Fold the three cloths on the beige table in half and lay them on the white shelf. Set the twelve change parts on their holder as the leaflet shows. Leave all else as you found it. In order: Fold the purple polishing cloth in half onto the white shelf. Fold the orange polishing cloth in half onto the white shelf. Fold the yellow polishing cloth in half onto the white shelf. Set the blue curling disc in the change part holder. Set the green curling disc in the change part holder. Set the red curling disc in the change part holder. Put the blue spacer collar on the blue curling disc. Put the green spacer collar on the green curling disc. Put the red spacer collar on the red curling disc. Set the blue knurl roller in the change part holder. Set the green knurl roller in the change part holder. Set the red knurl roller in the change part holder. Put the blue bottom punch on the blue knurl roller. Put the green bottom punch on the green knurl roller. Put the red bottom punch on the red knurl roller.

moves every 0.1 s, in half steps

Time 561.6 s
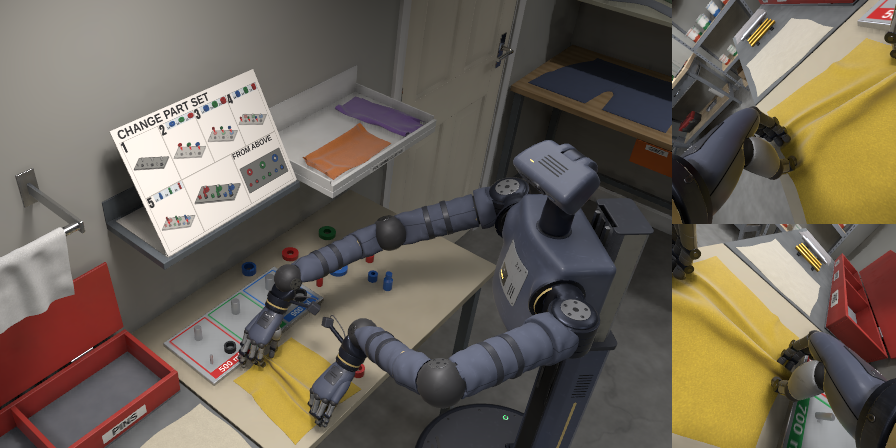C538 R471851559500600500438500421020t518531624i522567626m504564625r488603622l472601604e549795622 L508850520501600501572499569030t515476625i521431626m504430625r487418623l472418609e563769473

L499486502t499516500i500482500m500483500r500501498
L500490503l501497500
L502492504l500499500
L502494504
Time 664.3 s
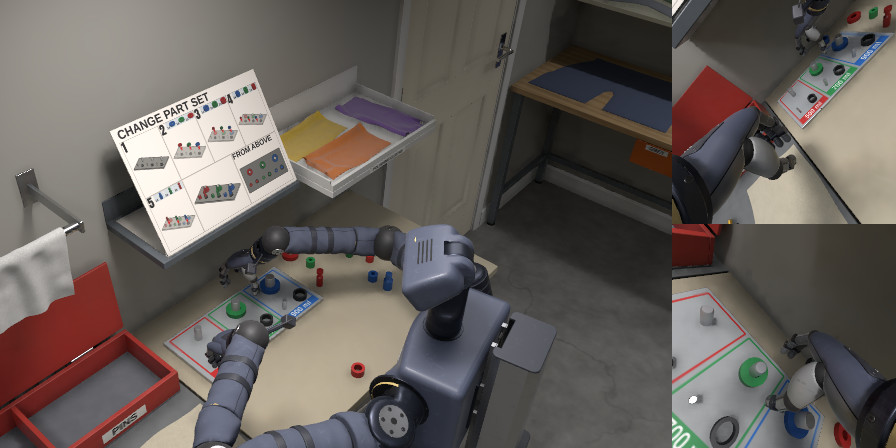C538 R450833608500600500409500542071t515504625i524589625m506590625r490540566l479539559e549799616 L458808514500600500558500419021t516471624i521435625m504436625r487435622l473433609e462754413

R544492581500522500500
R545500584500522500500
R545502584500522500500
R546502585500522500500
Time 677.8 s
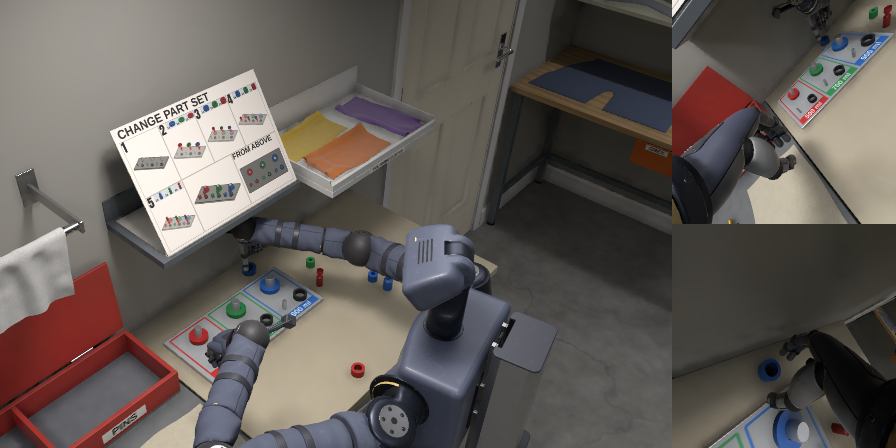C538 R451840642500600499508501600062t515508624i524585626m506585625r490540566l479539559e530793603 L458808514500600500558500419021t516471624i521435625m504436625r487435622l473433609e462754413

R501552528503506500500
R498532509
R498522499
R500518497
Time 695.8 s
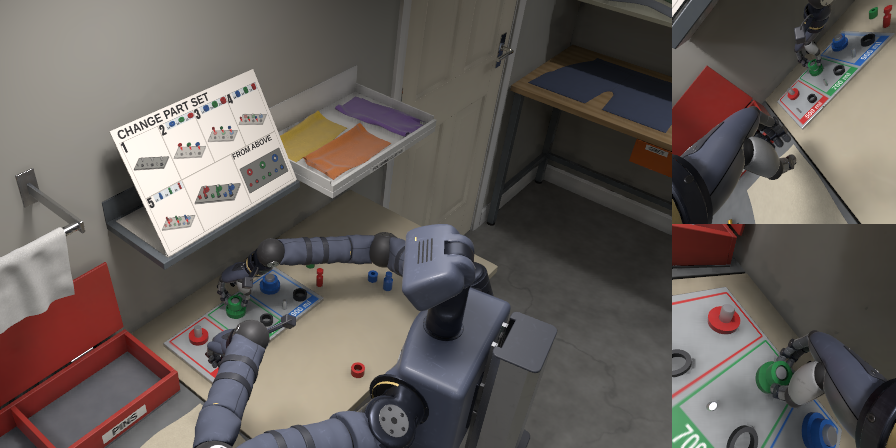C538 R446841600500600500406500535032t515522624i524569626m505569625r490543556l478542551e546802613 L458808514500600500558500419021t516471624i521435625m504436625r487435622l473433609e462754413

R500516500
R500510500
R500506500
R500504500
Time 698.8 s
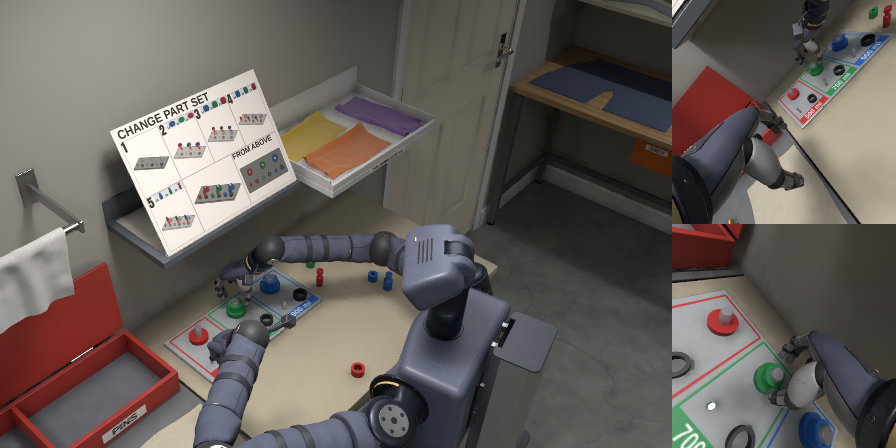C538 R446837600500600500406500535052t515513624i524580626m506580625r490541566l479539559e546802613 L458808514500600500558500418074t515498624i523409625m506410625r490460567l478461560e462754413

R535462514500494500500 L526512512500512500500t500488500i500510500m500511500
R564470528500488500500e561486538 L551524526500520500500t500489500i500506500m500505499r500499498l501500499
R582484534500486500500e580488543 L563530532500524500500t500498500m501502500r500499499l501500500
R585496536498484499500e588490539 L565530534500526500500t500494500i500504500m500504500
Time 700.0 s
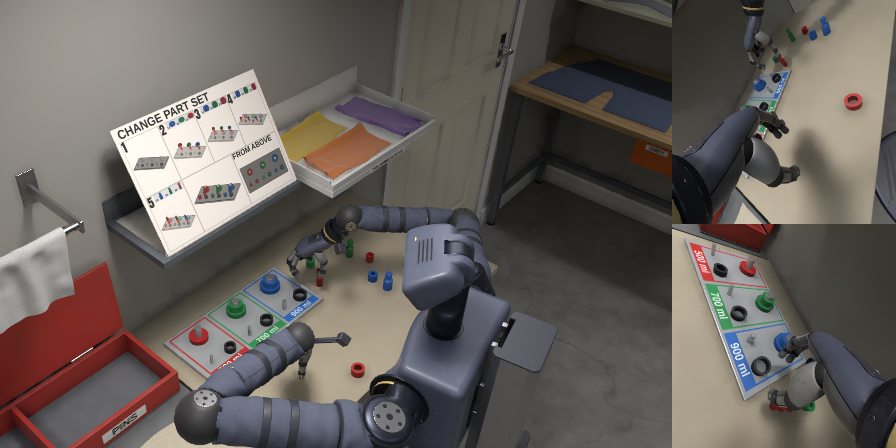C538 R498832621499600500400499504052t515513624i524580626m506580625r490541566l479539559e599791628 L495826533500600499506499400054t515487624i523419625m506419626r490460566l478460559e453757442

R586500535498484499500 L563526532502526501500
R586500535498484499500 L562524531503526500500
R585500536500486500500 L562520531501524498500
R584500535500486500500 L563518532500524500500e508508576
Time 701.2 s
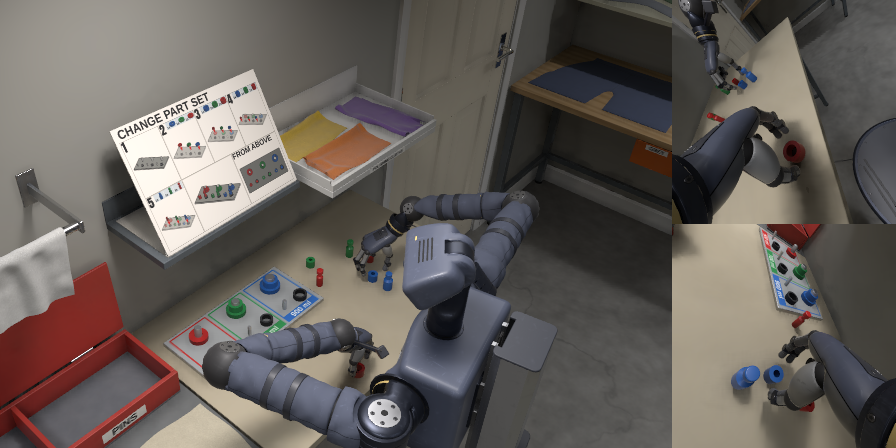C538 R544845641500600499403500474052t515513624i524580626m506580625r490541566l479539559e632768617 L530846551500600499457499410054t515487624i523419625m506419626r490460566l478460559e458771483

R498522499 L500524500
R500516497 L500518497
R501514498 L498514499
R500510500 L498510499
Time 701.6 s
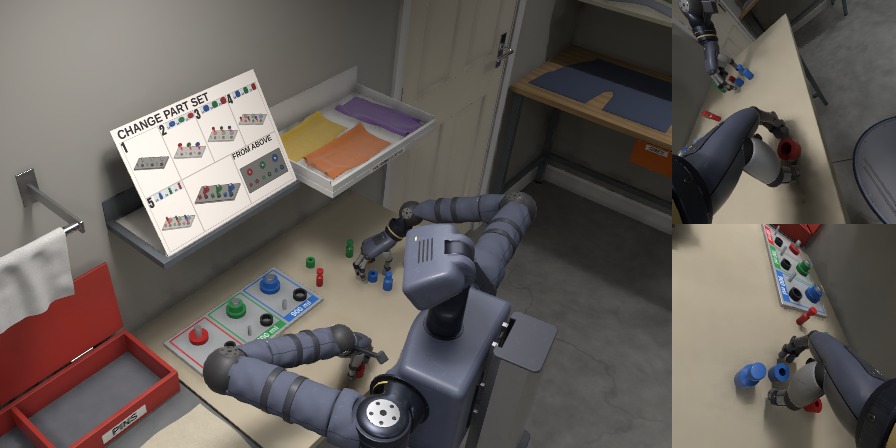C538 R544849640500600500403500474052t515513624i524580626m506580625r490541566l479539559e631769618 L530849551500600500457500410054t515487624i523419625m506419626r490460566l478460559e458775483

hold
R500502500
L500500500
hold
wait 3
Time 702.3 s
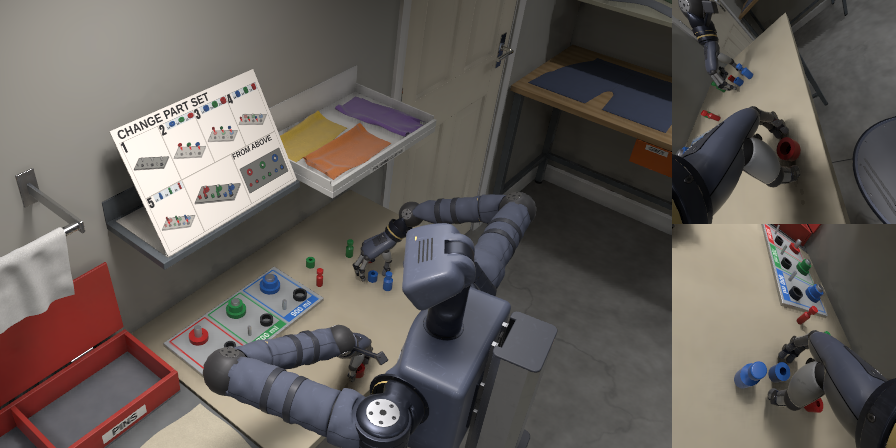C538 R544849640500600500403500474052t515513624i524580626m506580625r490541566l479539559e631769618 L530850551500600500457500410054t515487624i523419625m506419626r490460566l478460559e458776483

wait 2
Rt500505500i500494500m500495500 Lt500495500i500505500m500505500
hold
Rt500505500i500494500m500495500 Lt500495500i500505500m500506500
Rt500504500i500493500m500495500 Lt500496500i500505500m500506500
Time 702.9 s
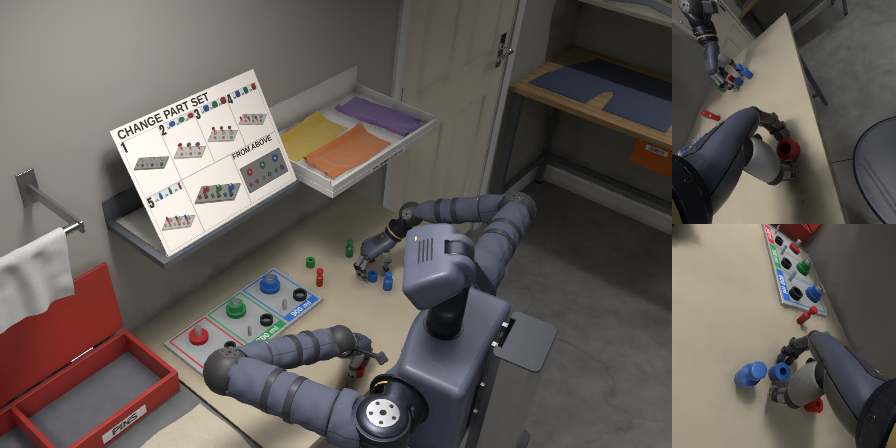C538 R544849640500600500403500474041t515518625i524573626m506575625r490541566l479539559e631769618 L530850551500600500457500410043t515482624i523424625m506425626r490460566l478460559e458776483

Rt500504500i500493500m500495500 Lt500496500i500505500m500506500
Rt500504500i500493500m500495500 Lt500496500i500505500m500506500
Rt500505500i500493499m500495500 Lt500496500i500505500m500506500
Rt500505500i500493499m500495500 Lt500496500i500505500m500506500
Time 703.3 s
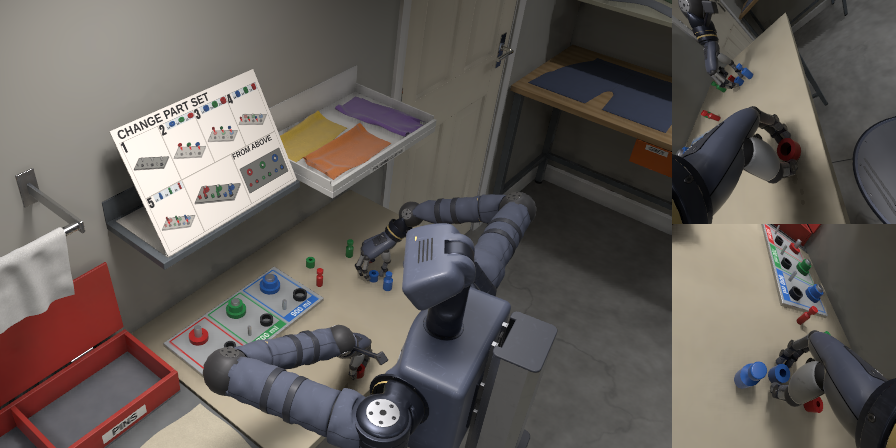C538 R544849640500600500403500474028t515523625i524564626m506568625r490541566l479539559e631769618 L530850551500600500457500410032t515478624i523431625m506432626r490460566l478460559e458776483

Rt500505500i500493500m500495500 Lt500496500i500505500m500501500
Rt499500500i499500500m500495500 Lt500501500i500505500m500500499
Rm500495500 Lt500494499i500502499m500505498
Rt500504499i499496499m500499500 Lt501486497i499505498m500509497r500500497l500500498
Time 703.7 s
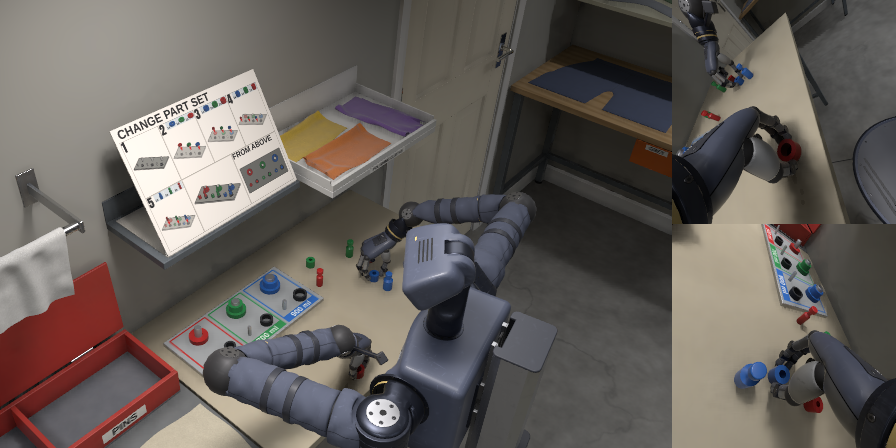C538 R544849640500600500403500474026t515523625i523564626m506563626r490541566l479539559e631769618 L530850551500600500457500410030t515478625i524433625m506433625r490460566l478460559e458776483

Rt501514497i499491498m500497498r500500499l500500499 Lt501485497l501500497
Rt502520495i499489497m500494497r500500497l501500497 Lt502484496i499506498r500500497
Rt502520495m500493497 Lt501483496i499507498m500508497r500500497l501499498
Ri498489497r500500497l501501497 L500494500t501483496r500500497l501500498
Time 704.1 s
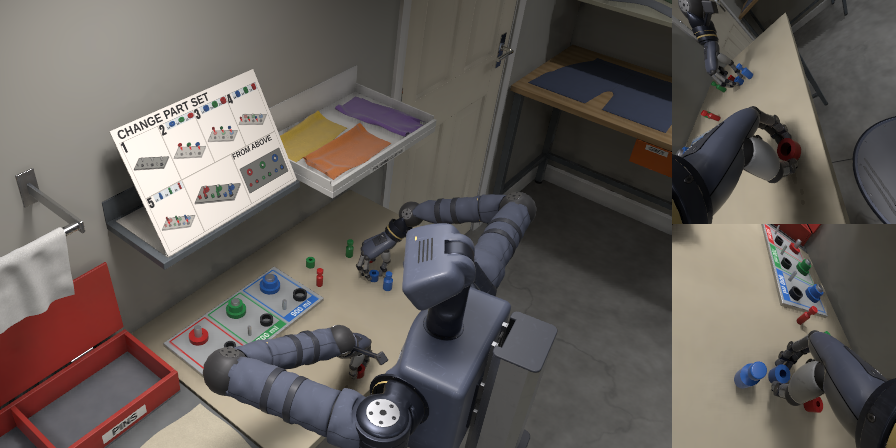C538 R544849641500600500403500474022t514526624i524562626m506564625r490540563l479539557e631769618 L530850551500600500457500410028t515477624i523433625m506433625r490460562l479460556e458776483

Rt503519495m500492497r500500497l501501497e500502500 L500484500t501483496i499508498m500509497r500500497l500500498e500480500
L500468500t501482495r500500497l500500498e500464500
Rt503520494i498489496r500500497l500500498 L500454500l500500498
Rt503521494l500500498 L489440502500498500500t501481495m500510497r500499497l500499498
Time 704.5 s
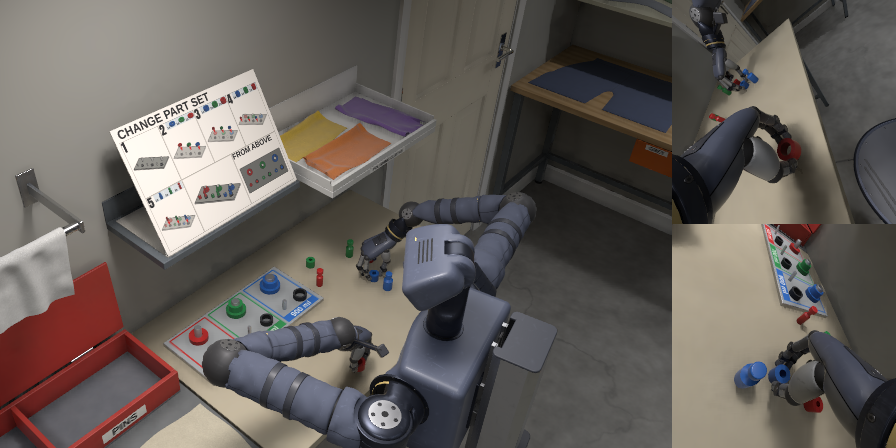C538 R544849641500600500403500474022t515526624i524562626m506563625r490540559l479540554e631770618 L530842551500600500457500410028t515476624i523433625m506433625r490460559l479460553e458770483

Ri498488496r500501497 L471428506500494500500i499509498l500499498
Rm499491496l500501498 L450438510500486500500
Rt504522494 L428470516500478500500
Ri498487495r499501499 L413494520500474500500m499511496r499499499l500499499e489492462
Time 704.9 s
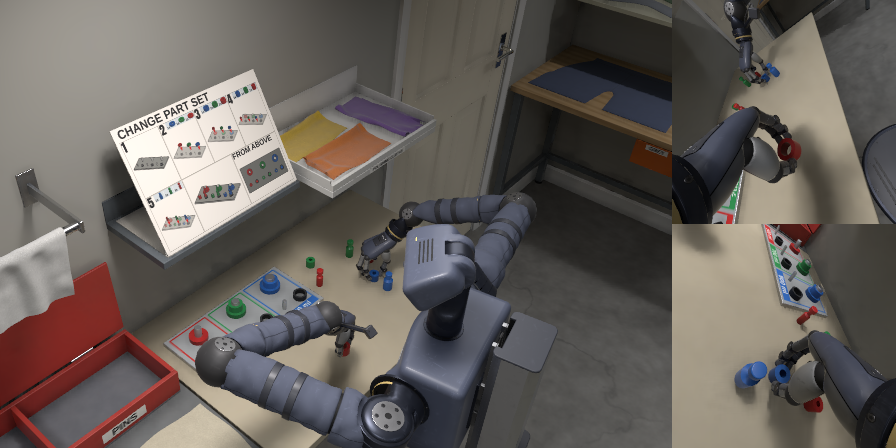C538 R544849640500600500403500474022t515526624i524562626m506563625r490541557l479541551e631770618 L517832553500600500469500405028t515476624i524433625m507433626r490459557l478459552e456760476

Rl500501499 L407500520500474500500e489492462
Rt503523493r499501499 L407500520500476500500t502481495r500498499
Ri497487496r500501499 L409500521500476500500m500510496
Rt504524493 L409500521500478500500
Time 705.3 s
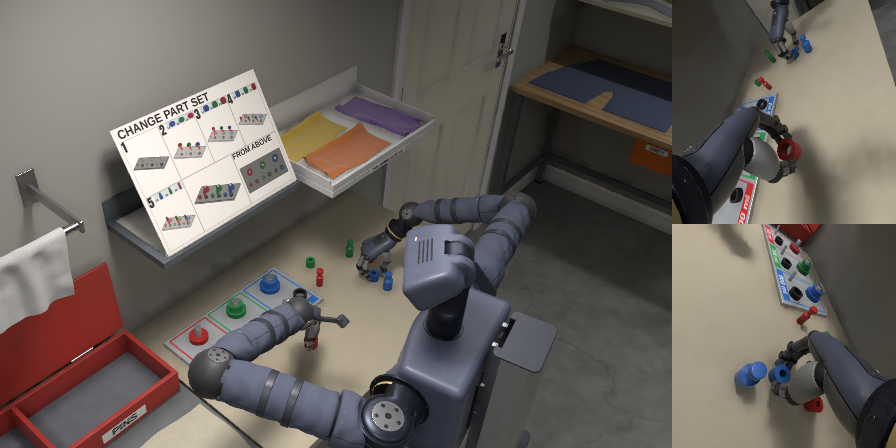C538 R544849640500600500403500474022t515526624i524562626m506563625r490542556l478542551e631770618 L496832558500600500487500401028t515476624i524433625m506434626r490457556l478458551e454760468

Ri497486495 L408500519500478500500
L408500519500480500500e498498489
L410500520500480503500
L409498521500480503500t501479494i499510497m500511495
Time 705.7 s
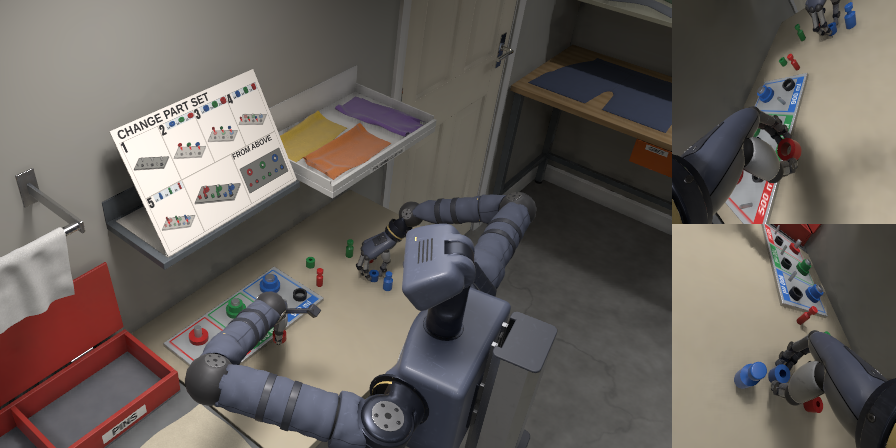C538 R544849640500600500403500474022t515526625i523562626m505563625r490543556l478542551e631769618 L476832563500600500503500400028t515476624i524433625m506434625r490457556l478458551e453760465

L410500520500480500500t502478494m500512495
L410500520500480500500
L410500520502480501500e501504508
L409498521502482501500
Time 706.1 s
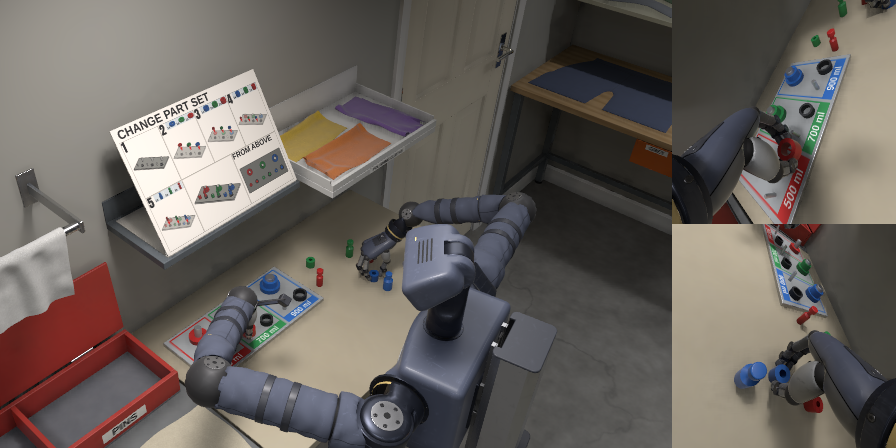C538 R544849640500600500403500474022t515526625i523562626m505563625r490543556l478542551e631770618 L456832567500600500518500402028t515476624i524434625m507434625r490457556l478458551e453763466

L409498521502482501500
L408500519500480500500
L408500519500478500500
L410500520500478503500e507512530
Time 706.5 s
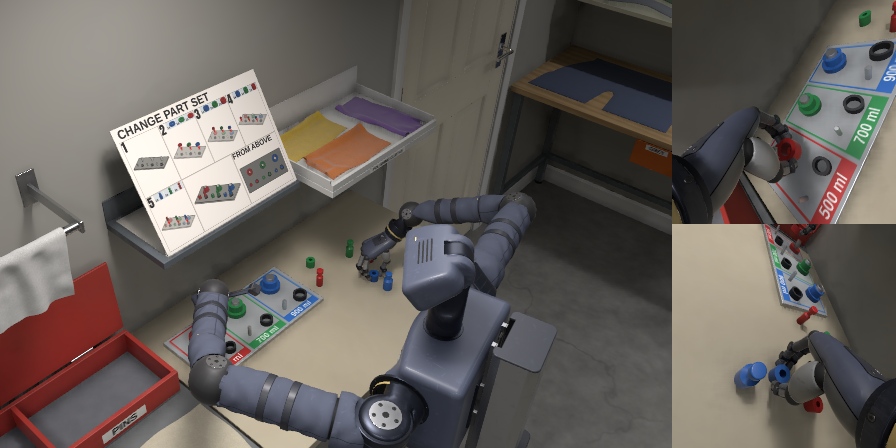C538 R544849640500600500403500474022t515526625i523562626m505563625r490543556l478542551e631770618 L436832571501600500533499406028t515476624i524434625m507434625r490457556l478458551e453767470

L410502520500480503500e509516542
L431508516502484501500e508520533
L468516509e504514521
L493514502e501506508
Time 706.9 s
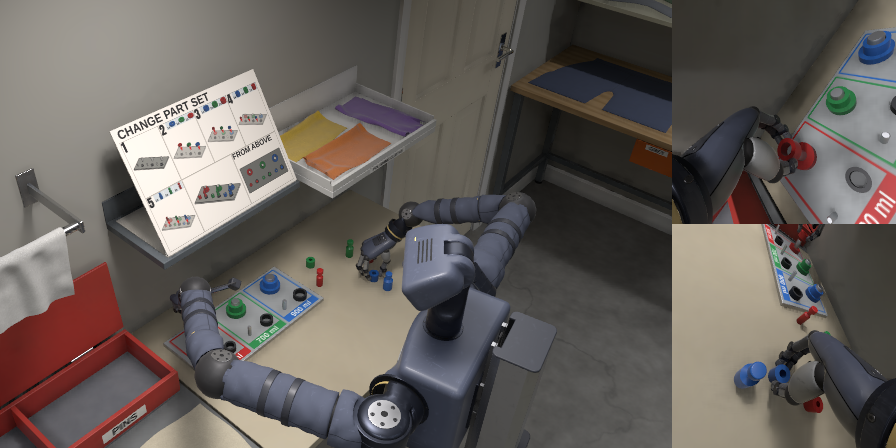C538 R544849641500600500403500474022t515526625i523562626m505563625r490543556l478542551e631770618 L424834574501600500541500409028t515476624i524434625m507434625r490457556l478458551e455770477

L501508498
L501504498
hold
Rt502524493i498485495
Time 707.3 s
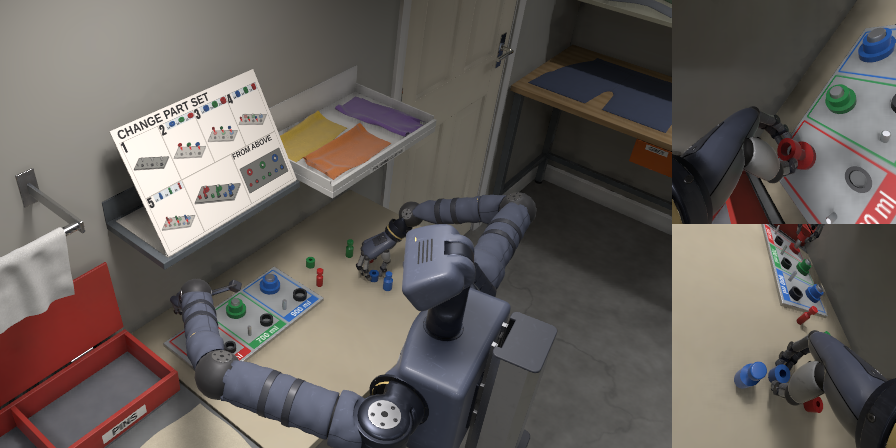C538 R544849640500600500403500474022t515526625i523562626m505563625r490543556l478542551e631770618 L424835574500600500541500409028t515476624i524434625m507434625r490457556l478458551e455771476

hold
hold
L498500499
L498502499
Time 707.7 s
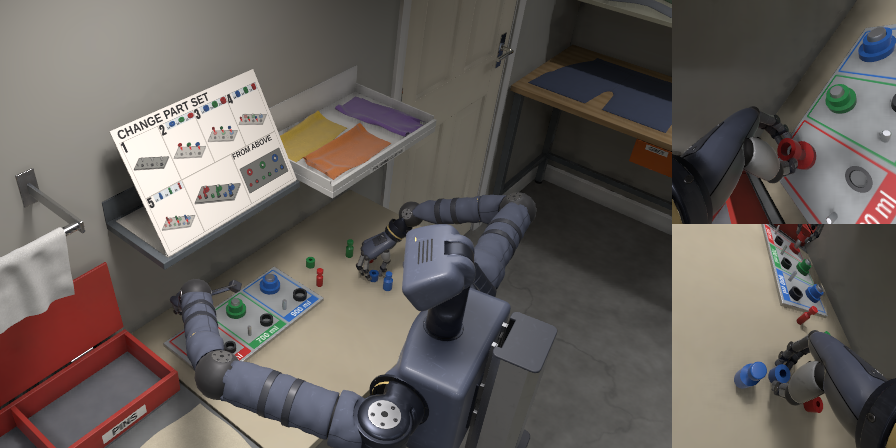C538 R544849640500600500403500474021t514526624i524562626m505563625r490543556l478542551e631770618 L424835574500600500541500409028t515476624i524434625m507434625r490457556l478458551e455771476

L500504497
L500506497
L500508500
L500508500
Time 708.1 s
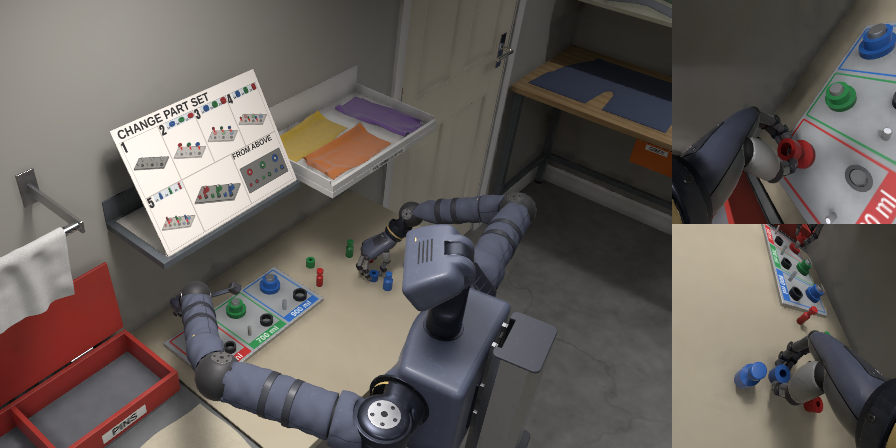C538 R544849640500600500403500474021t514526624i524562626m505563625r490543556l478542551e631770618 L424837574500600500541500409028t515476624i524434625m507434625r490457556l478458551e455772476

L500506500
Rt504524492i497485494m500492497 L500508500
L500514500
L500518500
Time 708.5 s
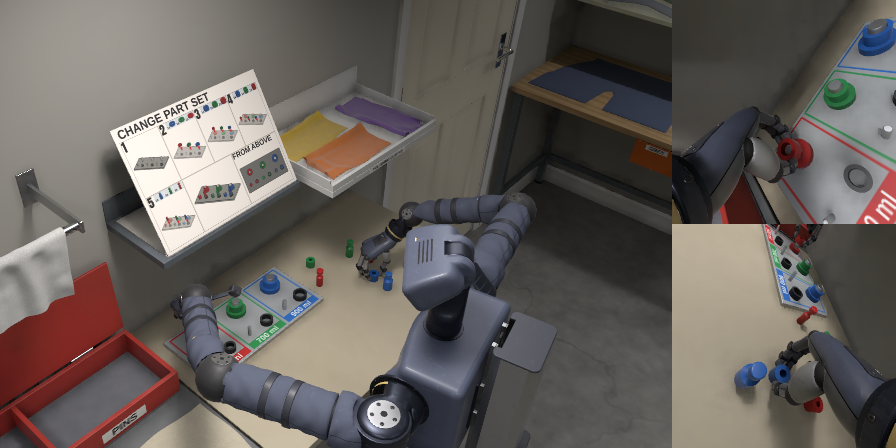C538 R544849640500600500403500474021t514526624i524562626m506563625r490543556l478542551e631770618 L424839574500600500541500409028t515476624i524434625m507434625r490457556l478458551e455773477

L500520500
L500520500
L500516500
L500510500t503477493i498510497
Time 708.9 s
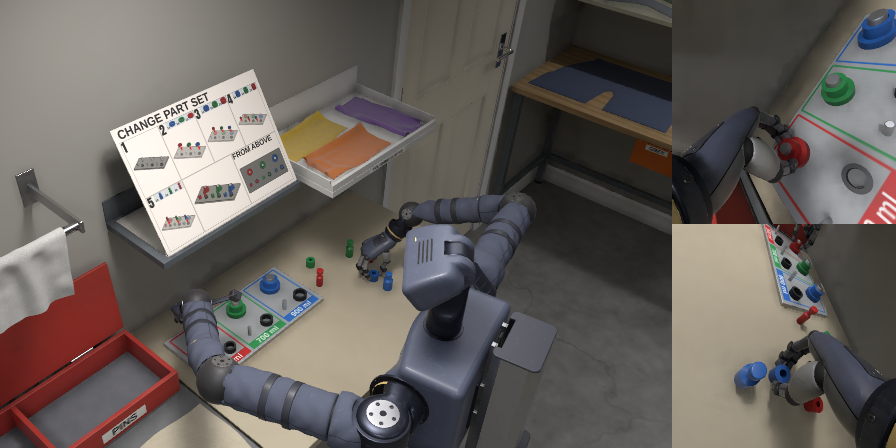C538 R544849640500600500403500474021t514526624i524562626m506563625r490543556l478542551e631770618 L424843574500600500541500409028t516476624i524434625m507434625r490457556l478458551e455775477

L501506498
L501506498
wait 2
L500504500t501483496i498508498m499509497
Rt505524493i497484494 L500502500t500494499i499503499m500503499
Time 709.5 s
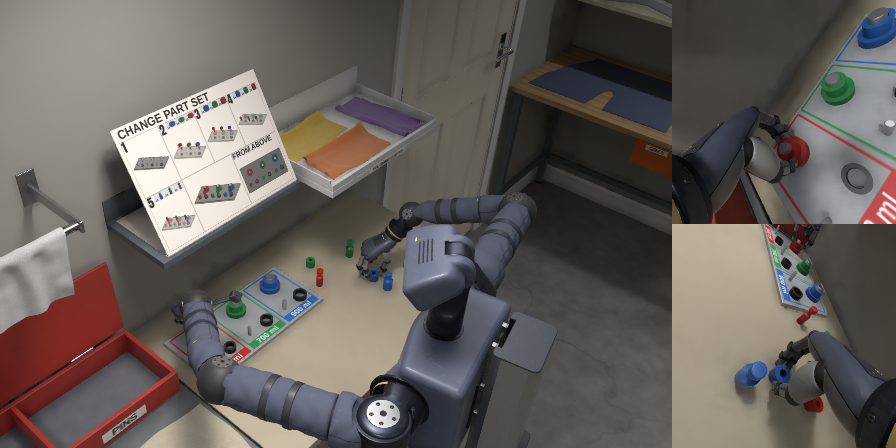C538 R544849640500600500403500474021t515526624i524562626m506563625r490543556l478542551e631770618 L424843574500600501541501409028t516476624i524433625m507434625r490457556l478458551e455776477

Lt500501500i500499500m500499500
Lt500502500i501498500m501498500
Lt500503500i500497500m500497500
Lt500504500i500496500m500496500
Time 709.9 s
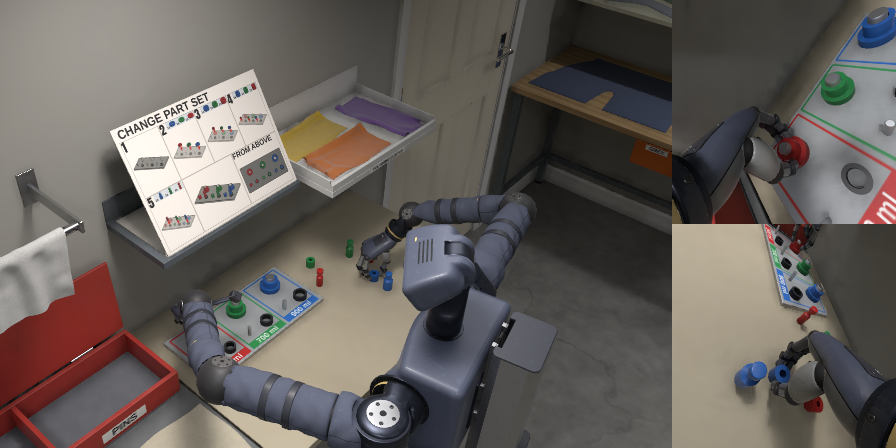C538 R544849640500600500403500474022t516526625i523562626m505563625r490543556l478542551e631770618 L424844574500600500541500409033t516479624i524431625m507431625r490457556l478458551e455776477

Lt500508500i500490500m500489500r500502504l501502502
Lt500506500r500501504l500501503
Lt499503500r500502507l501502506
Li499498500l500501503
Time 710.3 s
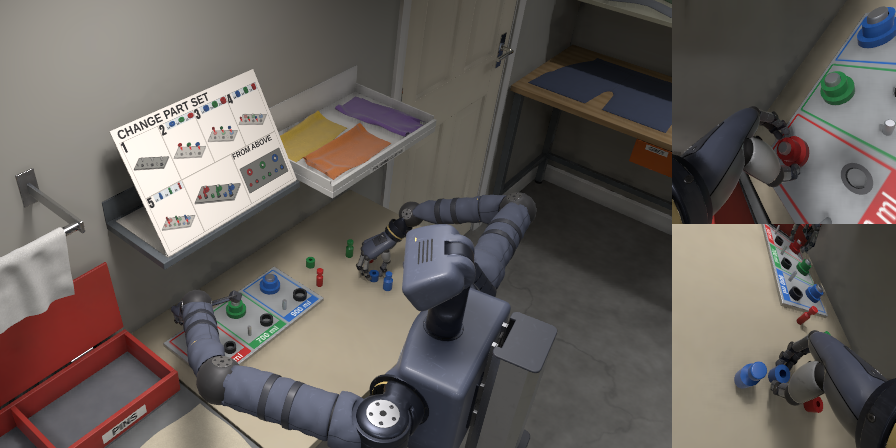C538 R544849640500600500403500474022t516526625i523562626m505563625r490543556l478542551e631770618 L424844574500600500541500409050t516486624i524421625m507421625r490459560l478460554e455776477

R500498500 L500496500r500500503l501502503
R500488500 L501486498r500500502l500501503
R500474500 L501476498m499500500r500500502l500500502
R501458498 L498462499l500500502
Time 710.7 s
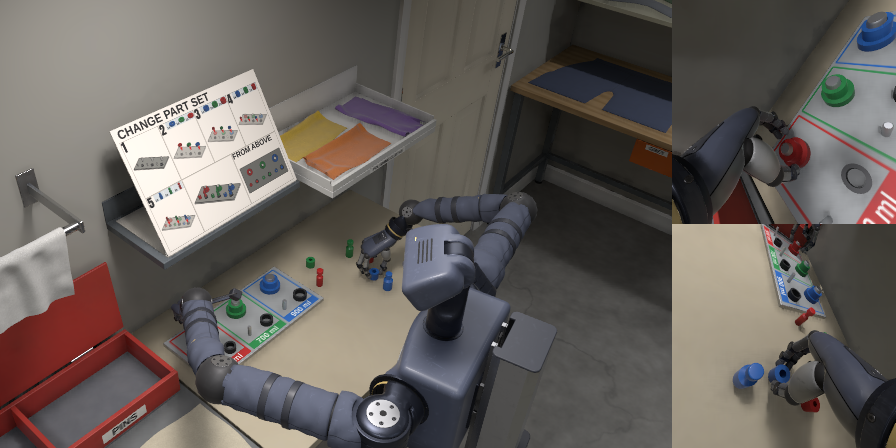C538 R543846641500600500403500474022t516526625i523562626m505563625r490543556l478542551e632769618 L424841574500600500541500409050t515486624i523421625m507420625r490460565l479461558e455775477

R498446496 L499454494r500500501
R480440487500504500500t502524492 L506456465500510500500e487472460
R458442476500508500500 L512464434500522500500e482474421
R438464463500510500500 L507474420506528499500e481492406
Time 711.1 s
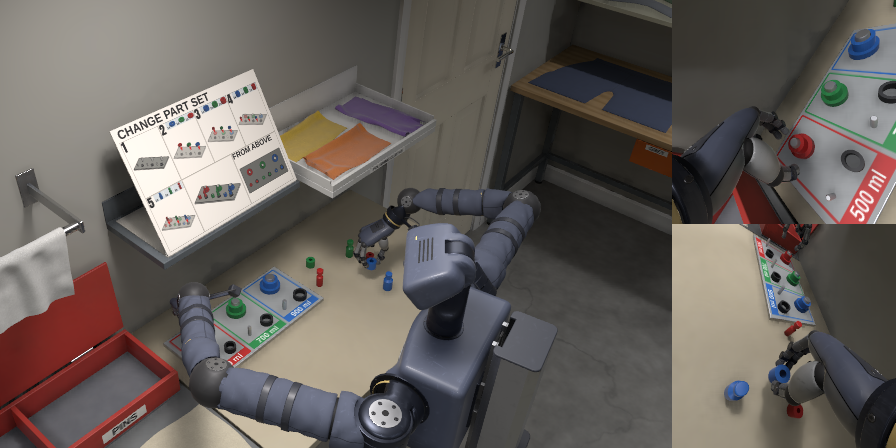C538 R539834638500600500403500477022t515526624i523562626m505563625r490543556l478542551e633767617 L425832567500600500534501406050t515486624i523421625m506420625r490460566l479461559e453769468

R427488458500512500500 L503482420511530498500
R422498457500514500500 L498486423513530500500
R422500457500514500500 L496488425511530498500
R425500456500512500500 L496492422511530498500
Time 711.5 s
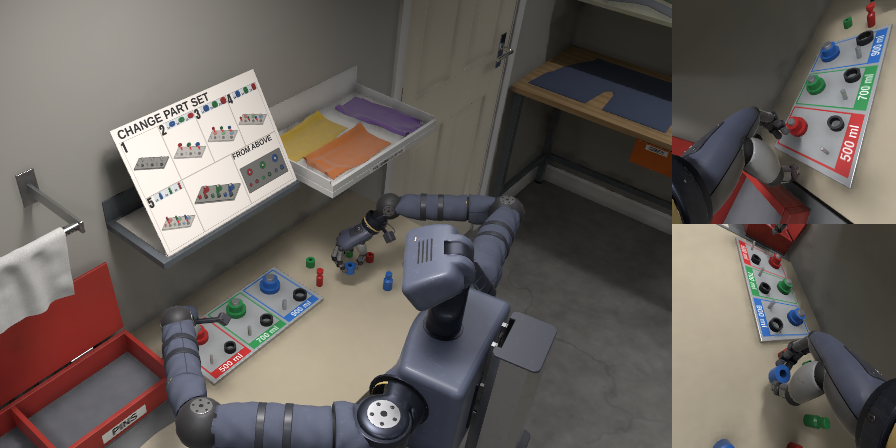C538 R523833629501600500401501487022t515526624i523562626m505563625r490543556l478542551e624776622 L425828550501600509512509401050t515486624i523421625m506420625r490460566l479461559e451773447

R424498455502512501500e440546523 L494492421513530500500
R422498457502512501500e434540521 L496494419511530498500
R422500457500510500500e427542518 L498494419511530498500
R425500456500510500500 L500494420511530498500
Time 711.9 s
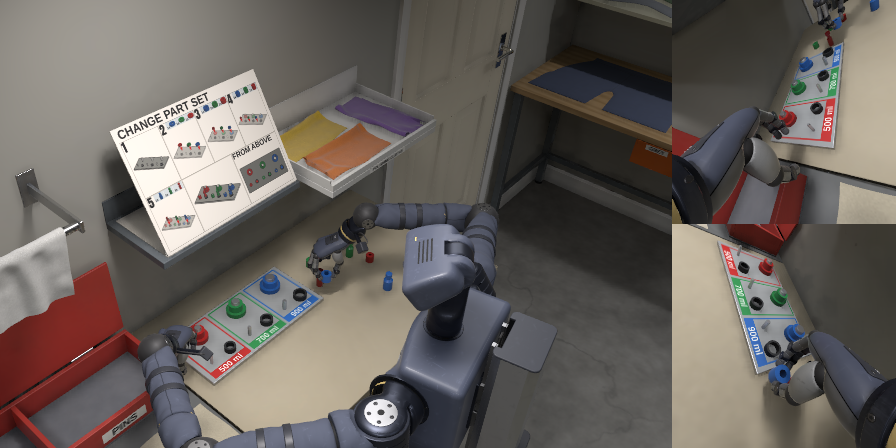C538 R506833619501600500400501495022t515526624i523562626m505563625r490543556l478542551e609786627 L425827533503598518490518402050t515486624i523421625m506420625r490460566l479461559e453780431

R425500456499512502500 L500496420510530500500
R424500455500512500500 L501498418508530499500
R424500455502510501500 L500496423508528499500e514508461
R424504458502512501500 L499498452506518499500
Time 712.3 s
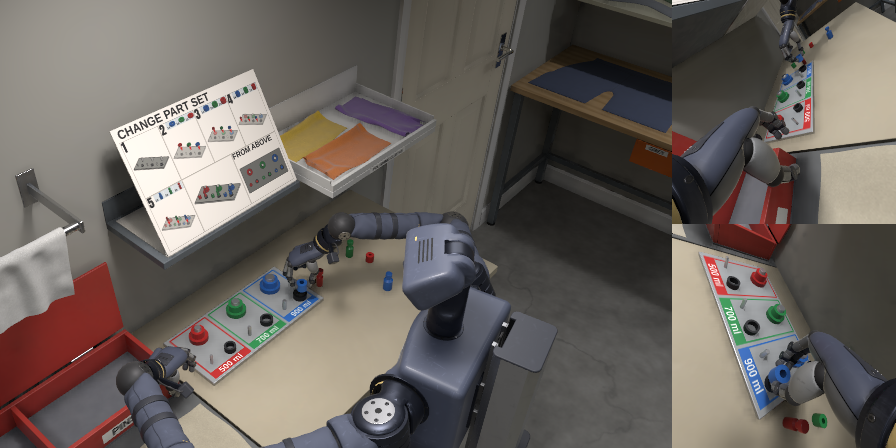C538 R489833609500600500400500504022t515526624i523562626m505563625r490543556l478542551e590795628 L425825516508597524469525408050t515486624i523421625m506420625r490460566l479461559e457783420

R430508460500512500500
R458516476
R488522493
R503516500 L503500500
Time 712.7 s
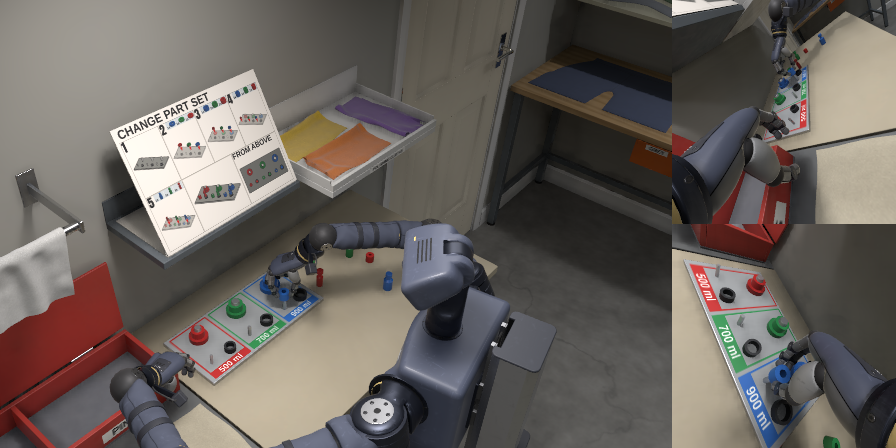C538 R479835604501600500400501509022t515526624i523562626m505563625r490543556l478542551e579800626 L425826514509597524466526409050t515486624i523421625m506420625r490460566l479461559e457783419

R503508500
Rt504524493i498483494m501493498
hold
hold
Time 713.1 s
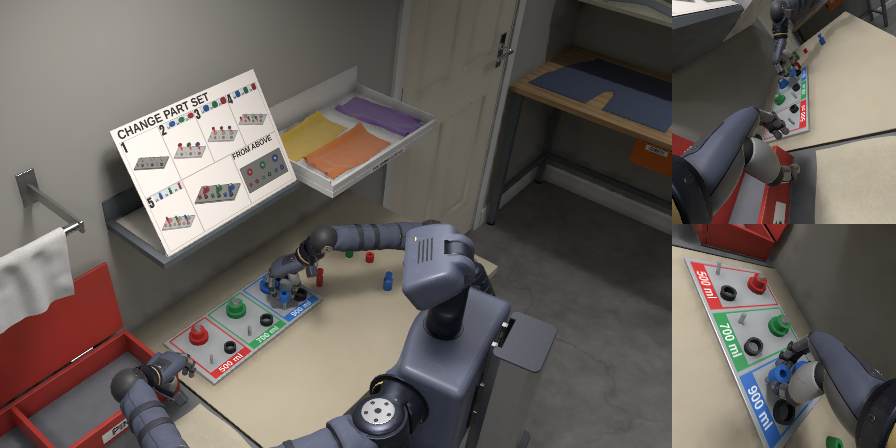C538 R479837604500600500400500509022t515526624i524562626m506564625r490543556l478542551e579800626 L425826514509597524466526409050t515486624i523421625m506420625r490460566l479461559e457783419

hold
hold
R500500500
R500500500500500503500
R502500501
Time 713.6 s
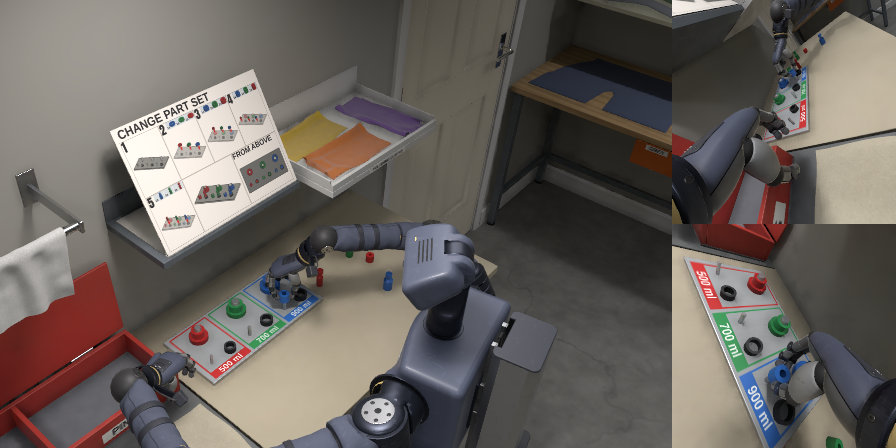C538 R479837604500600500400500509022t515526624i524561626m507564626r490543556l478542551e580800626 L425826514509597524467526409050t515486624i523421625m506420625r490460566l479461559e457783419

R503502502500500503500
R502504501499500502500
R500504500
R498504499
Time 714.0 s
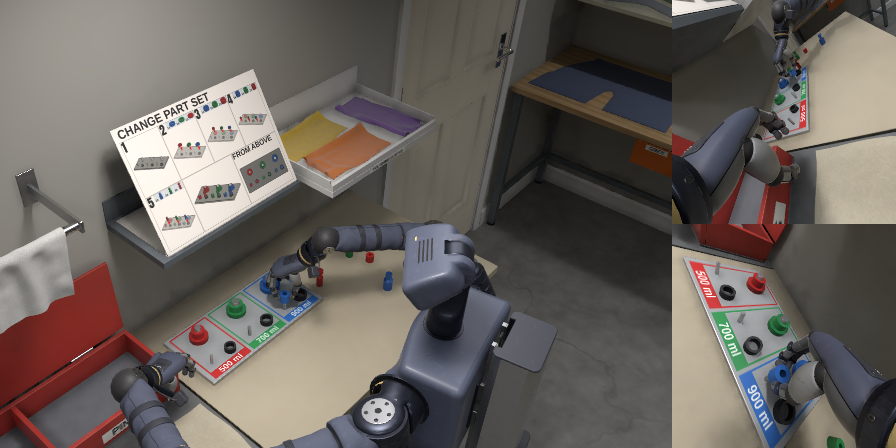C538 R479838604498600499400499509022t515526624i524561626m507564626r490543556l478542551e581801626 L425826514509597524467526409050t515486624i523421625m506420625r490460566l479461559e457783419

R498506499
R500508500t505524493m499492497
R500510500
R500512500
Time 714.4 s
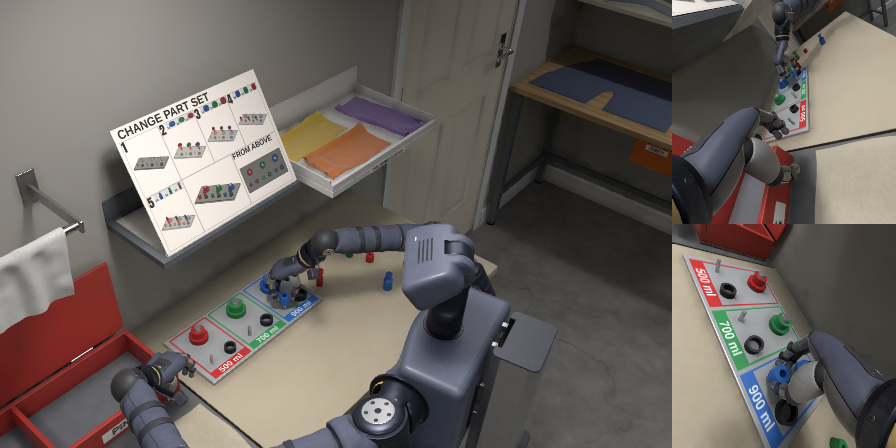C538 R479840604499600499400499509022t515526625i524561626m506563625r490543556l478542551e581801625 L425826514509597524467526409050t515486624i523421625m506420625r490460566l479461559e457783419

R501514498
R501516498
R500518500
R502518501
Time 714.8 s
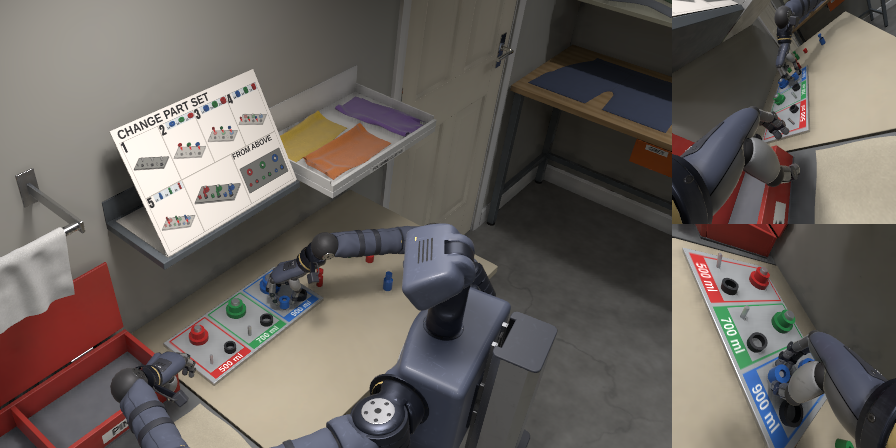C538 R479843604498600499400499509022t515526625i524562626m506563625r490543556l478542551e581803625 L425826514509597524467526409050t515486624i523421625m506420625r490460566l479461559e457783419

R502514501
R500510500
R500508500
R500506500
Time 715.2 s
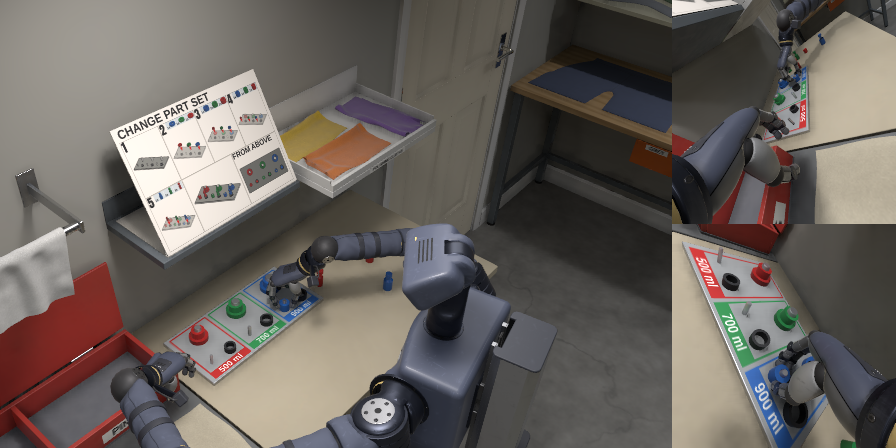C538 R479846604498600499400499509022t515526625i524562626m506563625r490543556l478542551e581804625 L425826514509597524467526409050t515486624i523421625m506420625r490460566l479461559e457783419

hold
hold
Rt502512497i498491497m500496498
R500500500t500499500i500499500m500499500
Rt500499500i500501500m500502500
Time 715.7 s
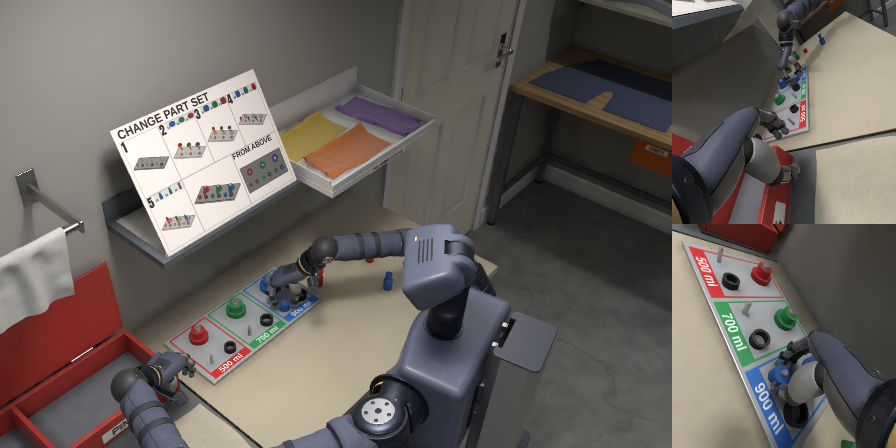C538 R479846604498600499400499509023t515524625i524562626m506563625r490543556l478542551e581804625 L425826514509597524467526409050t515486624i523421625m506420625r490460566l479461559e457783419

Rt500498500i500503500m500503500
Rt500497500i500504500m500504500
Rt500494500i500511500m500508500r500499502l500499501
Rt500492500i500512500m500510500r500497503l500498505
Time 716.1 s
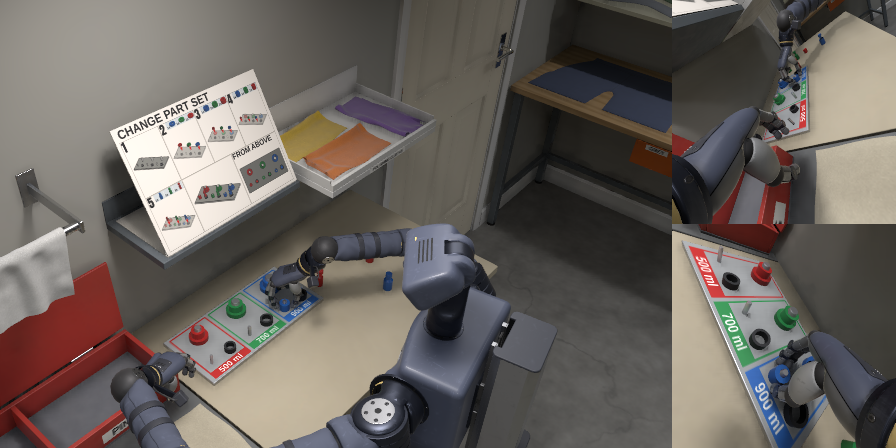C538 R479846604499600499400499509033t515520625i524568626m506568625r490542556l478541551e581804625 L425826514509597524467526409050t515486624i523421625m506420625r490460566l479461559e457783419

Rt500496500r500498506l500499504
Rr500499504l501498504
Rt500501500r500500503l501499504
R500496500r500500502l501500504
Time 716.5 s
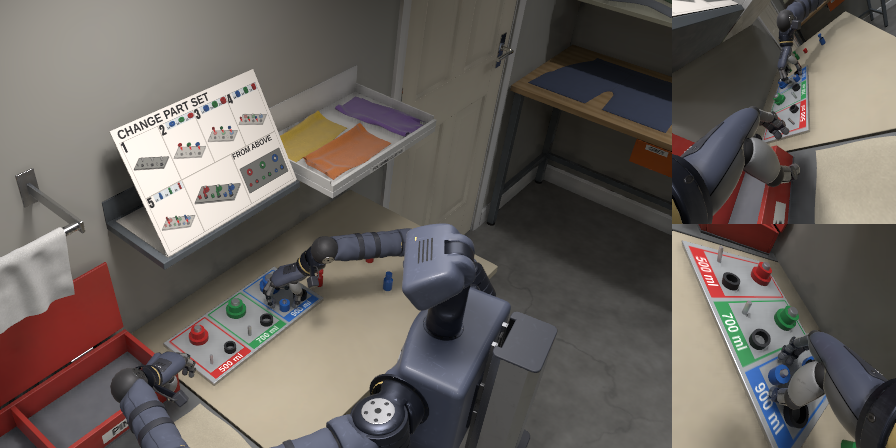C538 R479846604498600499400499509045t515516625i524577626m506576625r490540562l479539556e581804625 L425826514509597524467526409050t515486624i523421625m506420625r490460566l479461559e457783419

R500486500r500500502
R500476500r500500502l500500502
R500466500r500500502
R504458505500502500500r500500502
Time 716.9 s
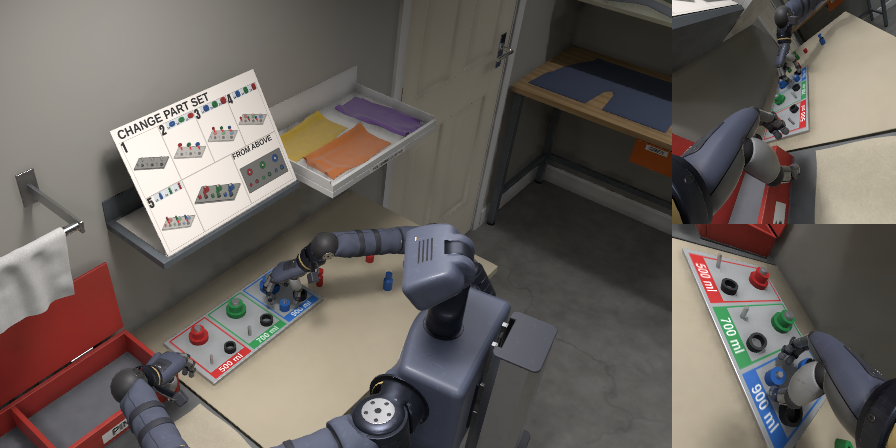C538 R479841604498600499400499509044t515517625i524577626m506576625r490540565l479539560e581802625 L425826514509597524467526409050t515486624i523421625m506420625r490460566l479461559e457783419

R511454528500508500500
R521458556500514500500
R526474575500518500500e534472511
R530492583498522499500e537476508
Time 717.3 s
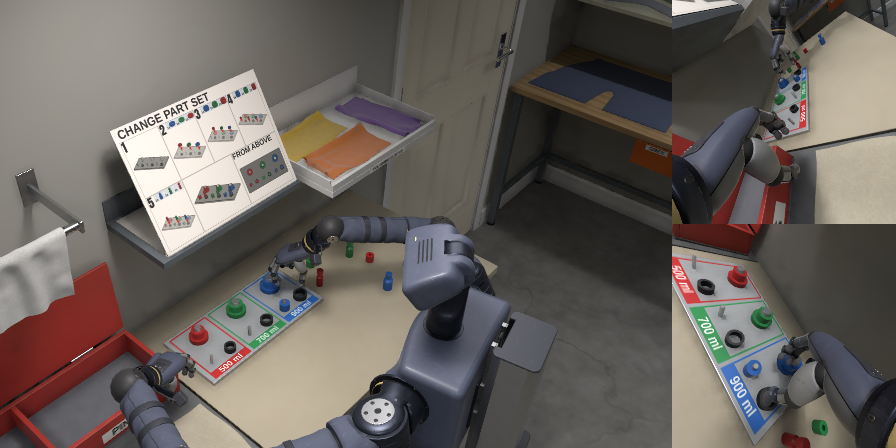C538 R483833615498600500402498519044t515517625i524577626m506576625r490540566l479539560e586797627 L425826514509597524467526409050t515486624i523421625m506420625r490460566l479461559e457784419

R531500586498522499500
R529500584501520498500
R530502583501520498500
R530504583501520498500
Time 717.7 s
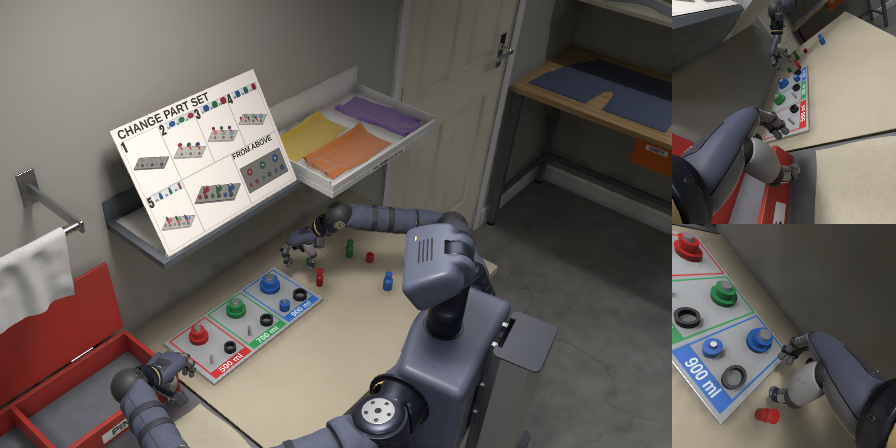C538 R490833633499600499406500534044t515517625i524577626m506576625r490540566l479539560e593794628 L425826514509597524467526409050t515486624i523421625m506420625r490460566l479461559e457783419

R530508583501520498500
R528516579500520500500
R524538565500518500500
R518558549501514498500
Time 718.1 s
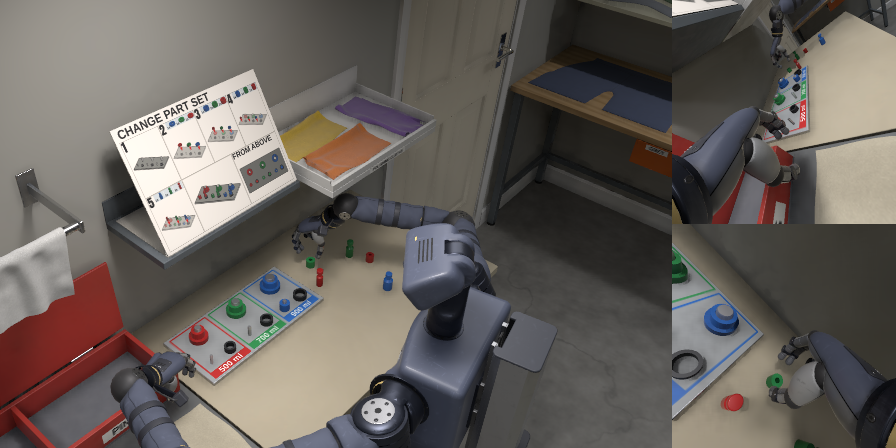C538 R496838650500600499412500548044t515517625i524577626m506576625r490540566l479539560e597793627 L425825514509597524467526409050t515486624i523421625m506420625r490460566l479461559e457783419

R508552526
R502536507
R500524500
R501518498
